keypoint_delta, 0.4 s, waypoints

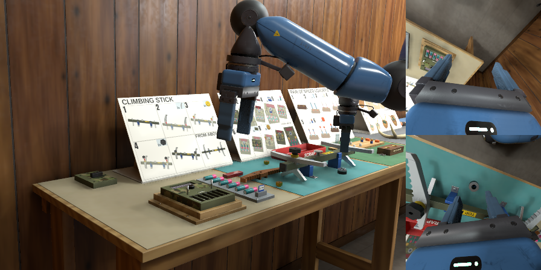R 522 307 1498, 0 100 0, -31 0 -95, 54. L 69 145 851, -9 100 1, -44 -3 -90, 94. Base. Camera 1226, 0 18 98, 100 -2 0

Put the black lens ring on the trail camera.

R499582498500499500500500500 L500500500 B500500500
